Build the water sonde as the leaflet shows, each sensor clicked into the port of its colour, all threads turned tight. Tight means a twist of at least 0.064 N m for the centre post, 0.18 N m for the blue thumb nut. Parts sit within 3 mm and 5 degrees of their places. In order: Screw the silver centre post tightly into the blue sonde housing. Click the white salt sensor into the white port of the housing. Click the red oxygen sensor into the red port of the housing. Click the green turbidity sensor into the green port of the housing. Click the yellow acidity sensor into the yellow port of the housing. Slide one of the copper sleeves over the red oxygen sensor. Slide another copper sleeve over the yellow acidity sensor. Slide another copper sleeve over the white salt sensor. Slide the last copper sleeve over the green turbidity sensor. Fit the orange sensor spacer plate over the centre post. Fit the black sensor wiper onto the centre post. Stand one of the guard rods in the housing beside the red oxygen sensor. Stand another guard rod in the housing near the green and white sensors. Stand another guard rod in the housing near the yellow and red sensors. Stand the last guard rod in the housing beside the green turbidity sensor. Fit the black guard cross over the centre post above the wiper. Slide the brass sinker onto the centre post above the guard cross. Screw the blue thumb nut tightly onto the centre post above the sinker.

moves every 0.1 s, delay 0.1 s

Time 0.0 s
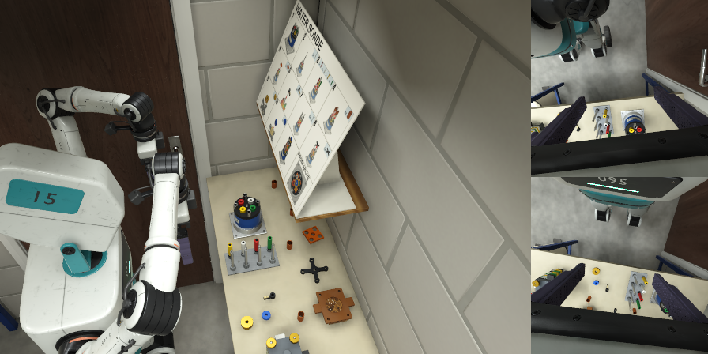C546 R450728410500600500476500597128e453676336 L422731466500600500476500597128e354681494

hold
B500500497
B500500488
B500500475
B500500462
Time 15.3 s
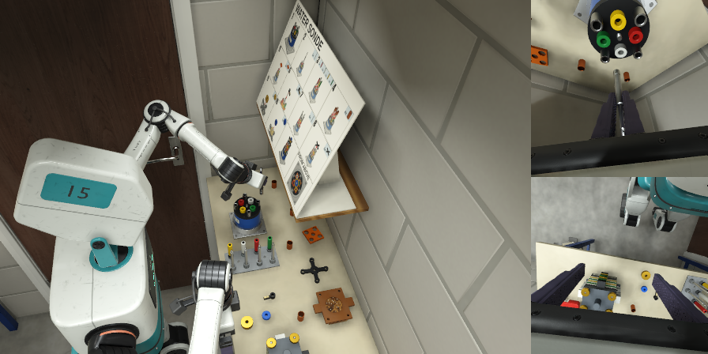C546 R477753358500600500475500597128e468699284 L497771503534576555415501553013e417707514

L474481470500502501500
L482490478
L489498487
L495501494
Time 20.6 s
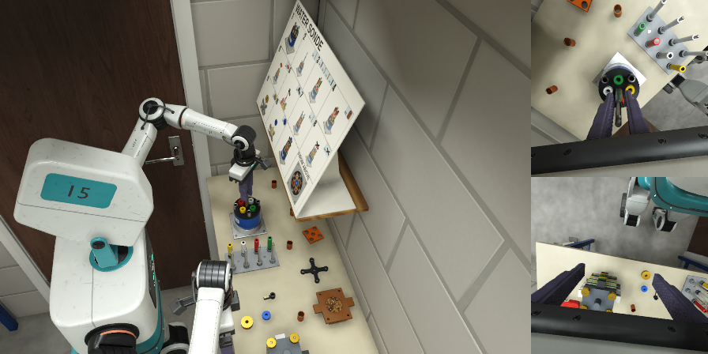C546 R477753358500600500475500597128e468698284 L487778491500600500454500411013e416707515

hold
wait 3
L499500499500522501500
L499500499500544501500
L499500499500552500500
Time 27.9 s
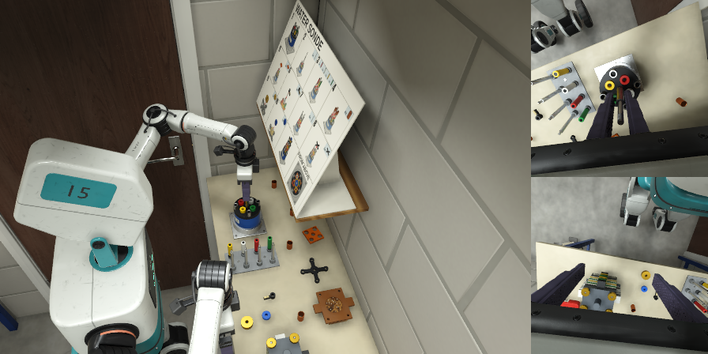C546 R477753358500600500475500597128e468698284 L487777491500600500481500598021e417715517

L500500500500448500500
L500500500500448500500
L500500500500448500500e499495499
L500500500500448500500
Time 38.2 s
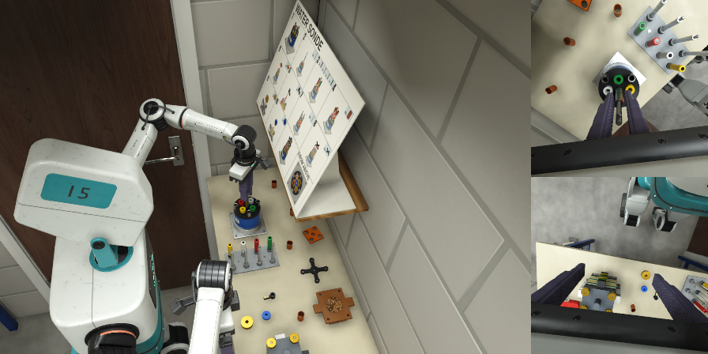C546 R477753358500600500475500597128e468699284 L487777491500600500454500411013e416708515

L500500499500504500500
L500500499500522500500
L500500499500542500500
L500500499500551500500
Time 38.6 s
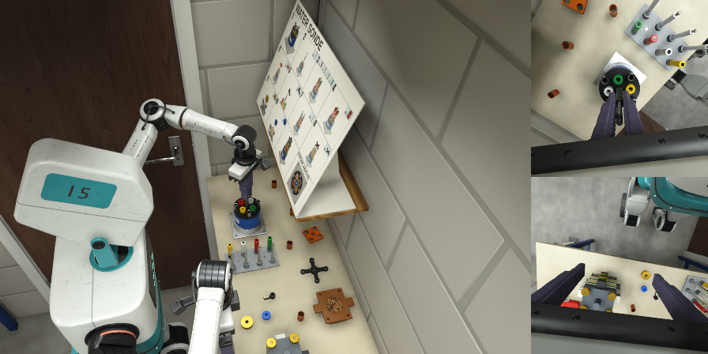C546 R477753358500600500475500597128e468699284 L487777491500600500435500424013e416709516

L500500499500552500500e500504502
L500500499500553500500
L500500500500553500500
L500500500500552500500e501503501
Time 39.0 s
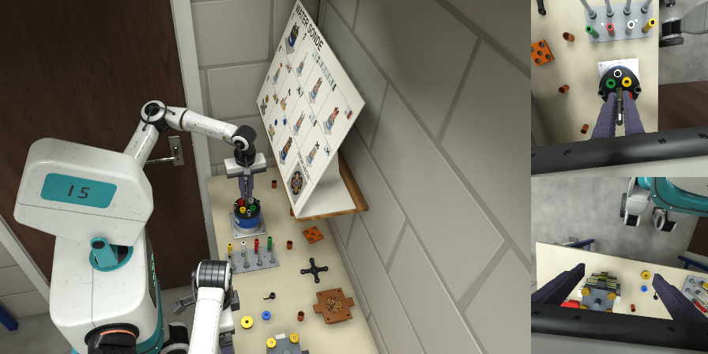C546 R477753358500600500475500597128e468698284 L487777491500600500400500494013e416712517

L500500500500552500500
L500500499500552500500
L501500499500552500500
L501500499500553500500e501502500
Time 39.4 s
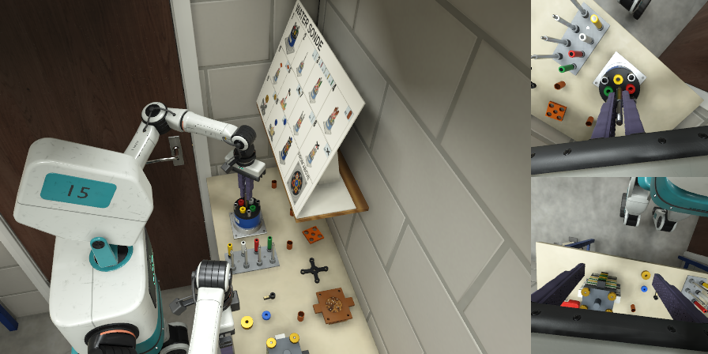C546 R477753358500600500475500597128e469698284 L487778491500600500426500567013e417714517

L501500499500553500500
L501500499500552500500
L501500499500548500510
L501499499500530500508
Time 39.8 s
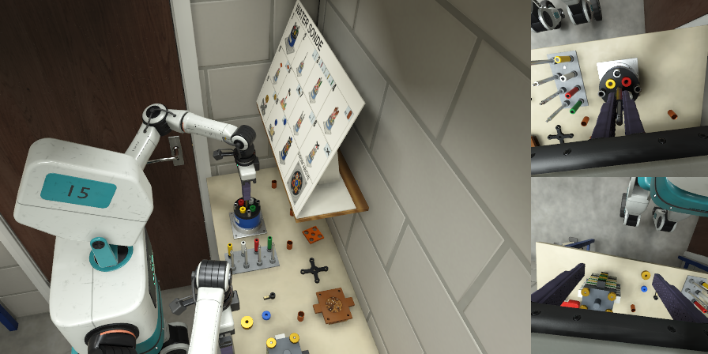C546 R477753358500600500475500597128e468699284 L487778491500600500496500600013e417716518

L501499499500511500500
hold
hold
hold
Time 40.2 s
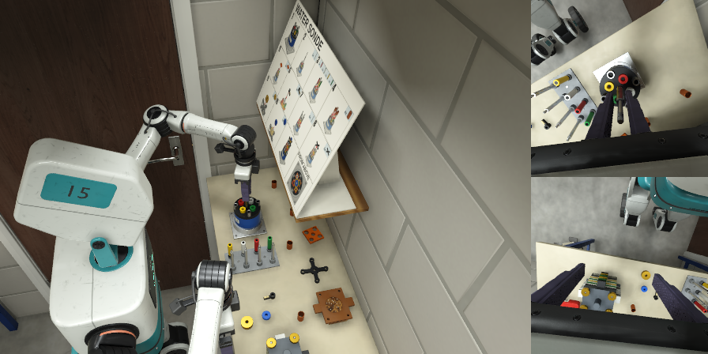C546 R477753358500600500475500597128e468698284 L487777490500600500514500599021e417716518

hold
hold
hold
L500500500500478500500e499495499
L500500500500455500500
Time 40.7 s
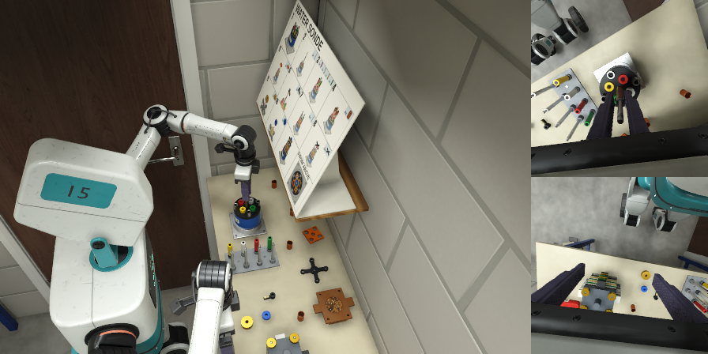C546 R477753358500600500475500597128e468698284 L487777491500600500510500600021e417715518

L500500500500448500500
L500501500500448500500e500495498
L500500500500448500500
L500499500500448500500
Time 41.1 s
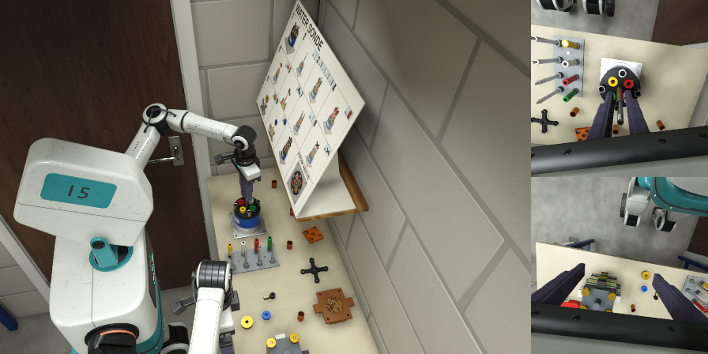C546 R477753358500600500475500597128e468699284 L487778491500600500436500577021e417713517

L500500500500448500500e499495499
L500501500500447500500
L500500499500447500500
L500500500500448500500e498494498
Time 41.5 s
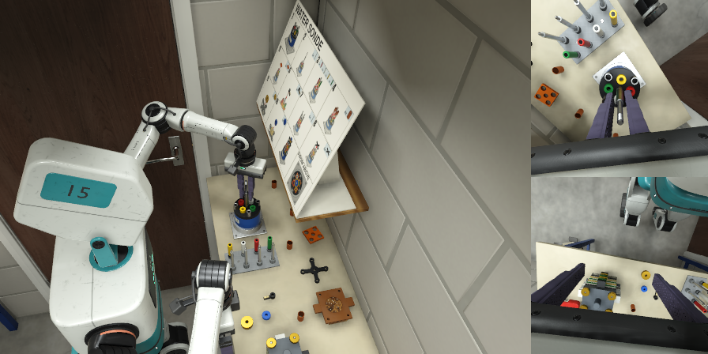C546 R477753358500600500475500597128e469698284 L487778491500600500400500508021e417711516

L500500500500448499500
L500500500500448500500
L500500500500448500500e499494498
L500500500500451500500
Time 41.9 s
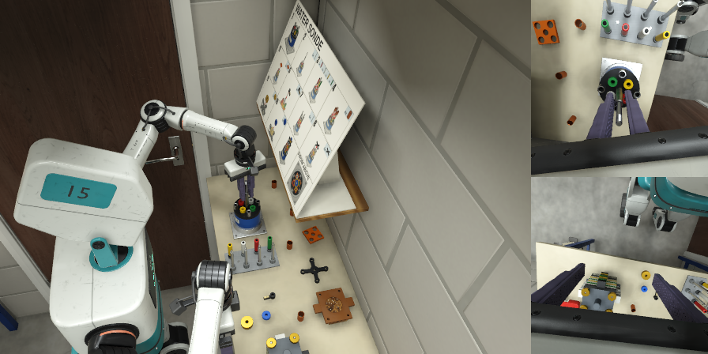C546 R477753358500600500475500597128e468698284 L487778491500600500425500434021e416709515

L500500500500470500500
L500500500500490500500
hold
L500500500500500500479
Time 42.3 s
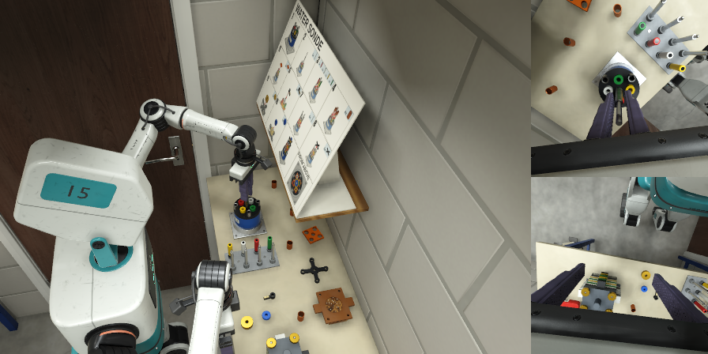C546 R477753358500600500475500597128e468698284 L487777491500600500454500411021e416708515

hold
hold
hold
hold
hold
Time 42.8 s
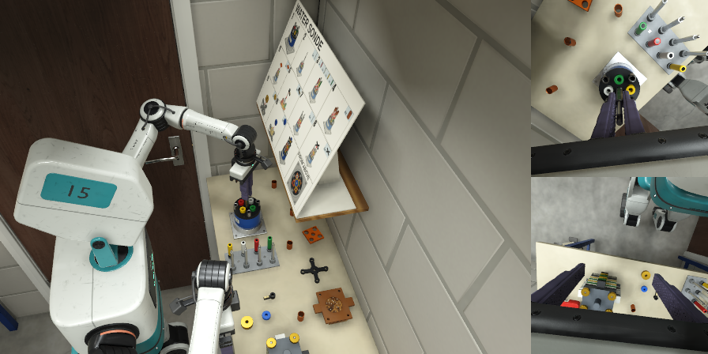C546 R477753358500600500475500597128e468698284 L487777491500600500454500411013e416708515

L499500499500504500500
L499500499500522500500
L500500499500542500500e500503501
L500500499500551500500
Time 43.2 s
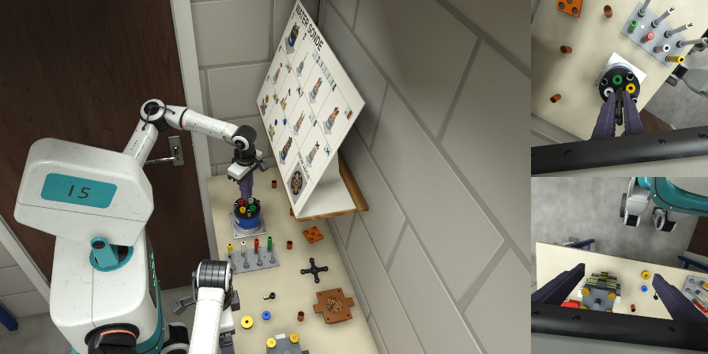C546 R477753358500600500475500597128e468699284 L487777491500600500428500431013e416709515

L500500500500553500500
L500500500500553500500
L500500500500552500500e500503501
L500500500500552500500
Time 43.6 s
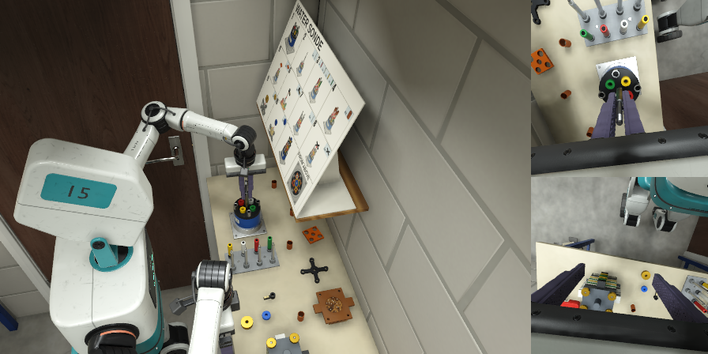C546 R477753358500600500475500597128e468699284 L487777491500600500400500504013e416711516

L500500500500553500500
L500500500500553500500
L501500500500552500500e501502501
L501500500500552500500
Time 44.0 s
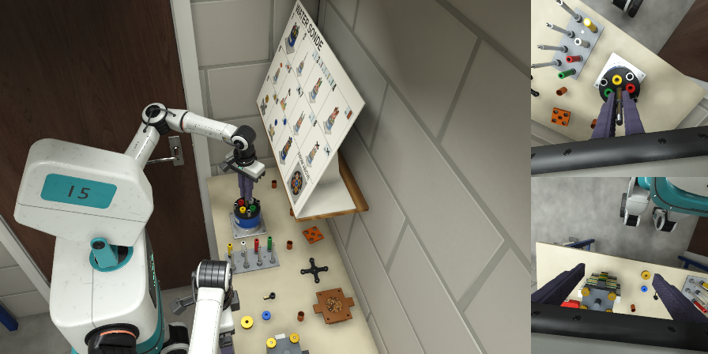C546 R477753358500600500475500597128e468698284 L487778491500600500433500574013e416713517

L501500499500552500500
L501500499500552500500
L501499499500549500510e500501500
L501499499500530500508
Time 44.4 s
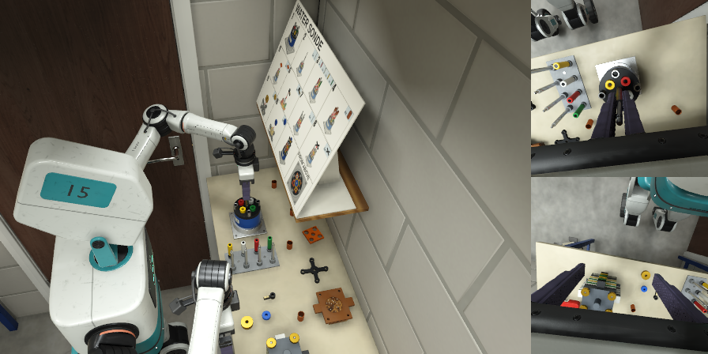C546 R477753358500600500475500597128e469698284 L487778491500600500505500600013e417715518

L501499499500510500500
L501499499500502500500
L500500500500496501500
L500501500500477500500
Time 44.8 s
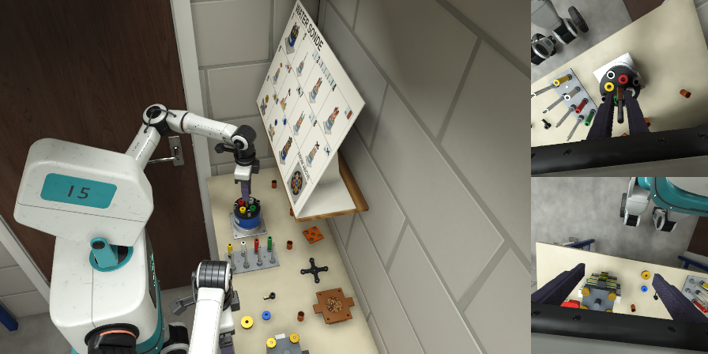C546 R477753358500600500475500597128e468698284 L487777491500600500512500599021e417715517

L500501500500458500500
L500500500500450500500e499495499
L500500500500448500500
L500499500500447500500
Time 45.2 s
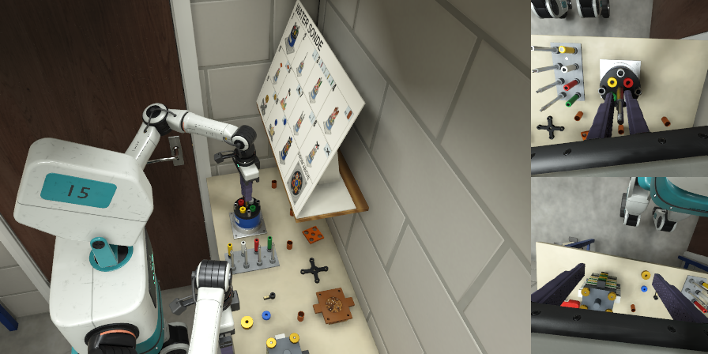C546 R477753358500600500475500597128e469698284 L487777491500600500444500583021e417713517

L500500500500447500500e499495498
L500500500500448500500
L500500500500448500500
L500500500500448500500e499493498
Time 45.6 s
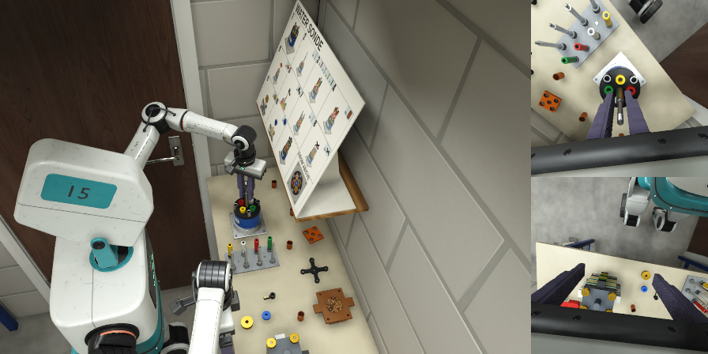C546 R477753358500600500475500597128e468699284 L487777491500600500402500518021e417712517

L500500500500448500500
L500500500500448500500
L500500500500447500500
L500500500500447500500e498494498
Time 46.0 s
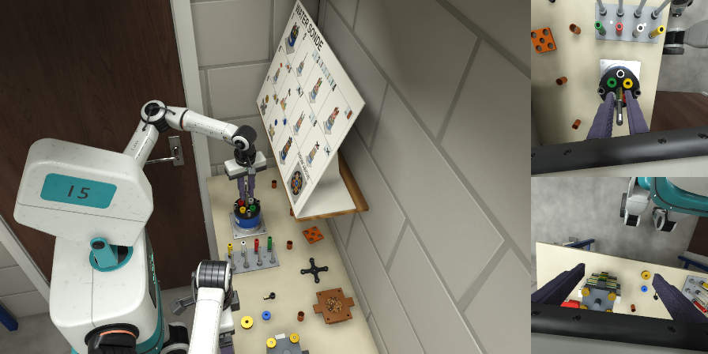C546 R477753358500600500475500597128e468698284 L487777491500600500419500442021e416710516

L500500500500452500500
L500500500500470500500
L500500500
hold
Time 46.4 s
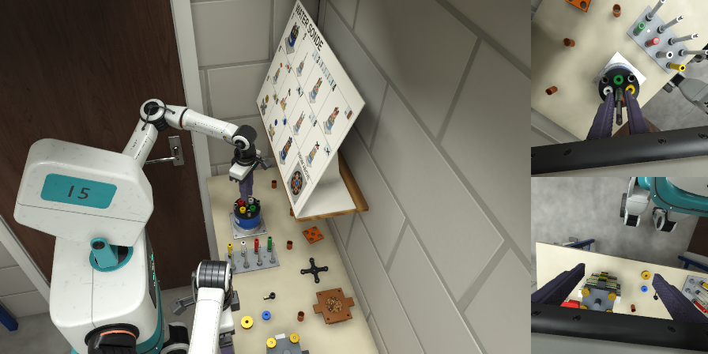C546 R477753358500600500475500597128e468699284 L487777491500600500454500411021e416708515

L500500500500500500479
hold
hold
hold
hold
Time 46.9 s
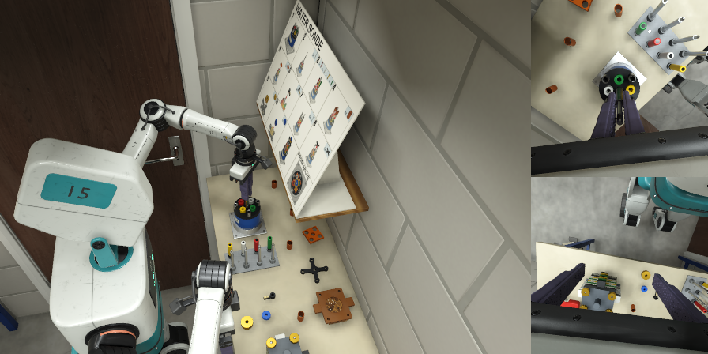C546 R477753358500600500475500597128e468699284 L487777491500600500454500411013e416708515

hold
L500500499500520500500
L500500499500539500500
L500500499500545500500e500504502
L500500500500546500500
